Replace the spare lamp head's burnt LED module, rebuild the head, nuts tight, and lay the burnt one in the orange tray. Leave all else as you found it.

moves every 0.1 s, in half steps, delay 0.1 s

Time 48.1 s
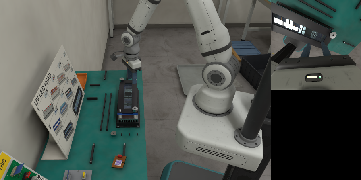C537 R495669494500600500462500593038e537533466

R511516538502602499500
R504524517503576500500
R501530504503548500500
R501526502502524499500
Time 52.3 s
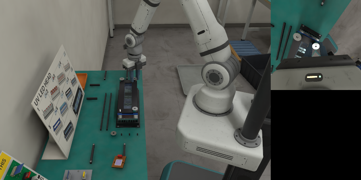C537 R498676503500600500579500561024e534537474

hold
hold
R500500500500518500510
R500500500500540500508
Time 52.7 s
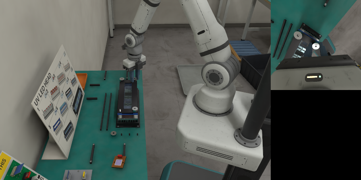C537 R498676503500600500578500563024e534537474

R500500500500574500500
R500500500500604500500
R500498500500618500500
R500498500500622500500
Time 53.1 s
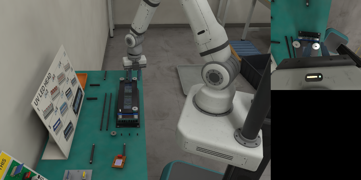C537 R498676503500600500598500519032e534537474

R500500500500622500500
R502500499500622500500
R500500500500622500500
R500500500500624500500
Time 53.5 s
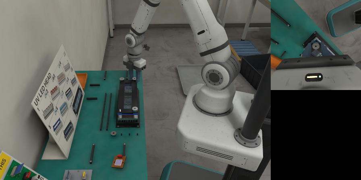C537 R498676503500600500569501427032e534537474

R500500500500624500500
R500500500500622500500
R500498500500622500500
R500500500500622500500
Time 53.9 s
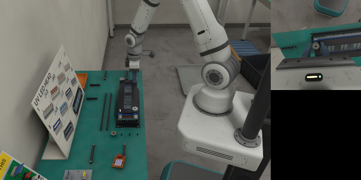C537 R498676503500600501486500401032e534537474

R500500500500622500500
R500500500500624500500
R502500499500624500500
R502500499500622500500
